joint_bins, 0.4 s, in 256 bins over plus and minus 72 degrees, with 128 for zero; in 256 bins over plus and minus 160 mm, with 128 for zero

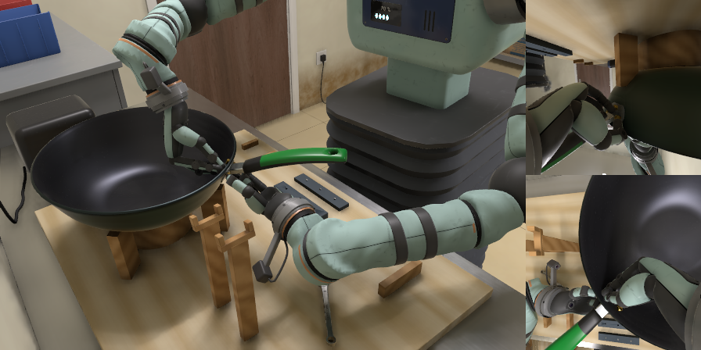R joints 70 40 -56 81 122 -92 129, 508 -29 1016, -41 78 -46, 44 -27 -86, 0, tips 10 37 104, 18 38 104, 3 40 105. L joints 38 22 -34 70 159 -77 150, 497 -18 1004, 35 -77 54, 63 62 47, 6, tips 14 -26 90, 15 -52 91, 6 -37 61. Torso joints 301. Base. Camera 831 484 1397, -52 -65 -56, -75 66 -7

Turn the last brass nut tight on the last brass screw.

128 128 128 128 128 128 128 0 128 128 128 128 128 128 128 128 128 128 128 128 128 128 128 128 0 128 124 128 128 132 128 128 128 129 128 128 128 128
